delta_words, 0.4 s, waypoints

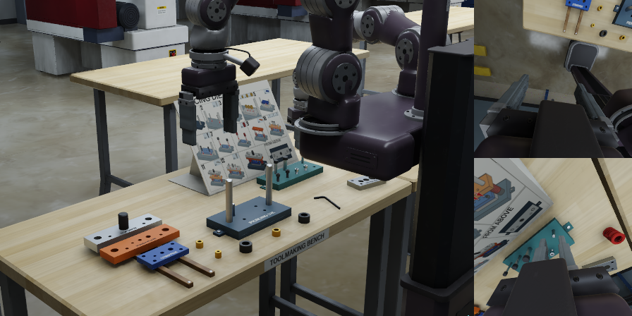R 213 649 1995, 0 100 -1, 96 0 28, 24. L -51 345 1137, 0 100 0, 69 0 72, 94. Base. Camera 736, 0 33 94, 100 0 0

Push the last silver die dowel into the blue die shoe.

R right 1 down 33 away 1 tipaway 0 L near 1 tipaway 0 B500500500
